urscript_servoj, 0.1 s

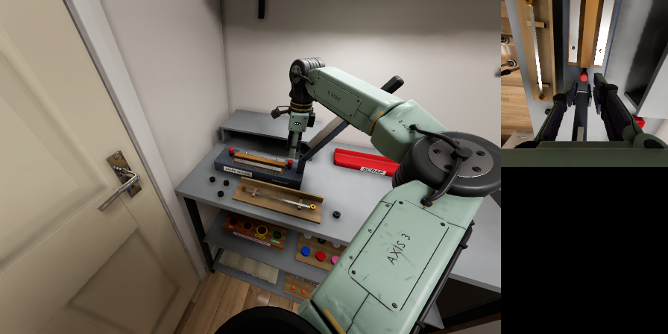R joints 44 113 -87 80 -67 97 -51, 788 -11 141, 0 0 -100, 100 -3 0, 31. Torso joints 617. Base. Head 13 40. Camera 239 18 506, 75 17 -64, 22 -98 0
servoj([0.7692, 1.9791, -1.5148, 1.3963, -1.1761, 1.6924, -0.8819])
rq_move(189)
set_torso([0.617])
set_base([0.000, 0.000, 0.0000])
set_head([0.2182, 0.6974])

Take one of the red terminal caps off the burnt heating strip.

servoj([0.7704, 1.9705, -1.5208, 1.4082, -1.1831, 1.6815, -0.8766])
